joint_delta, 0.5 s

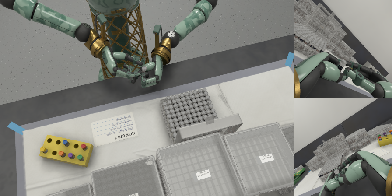R joints 125 33 47 117 -6 39 30, 493 -4 83, 34 92 -22, 94 -34 0, 10, tips 13 24 105, 13 56 105, 5 36 60. L joints 72 36 99 97 -14 17 -1, 516 -26 55, 17 -98 0, -98 -17 0, 0, tips 12 -39 100, 17 -37 54, 4 -37 54. Torso joints 573. Camera 891 -72 705, -43 10 -90, 26 97 -2

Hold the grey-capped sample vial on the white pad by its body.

R514530494511493481499505t500497500i500502500m500500501 L584506409512535537452500t496478489i500506497m500506497
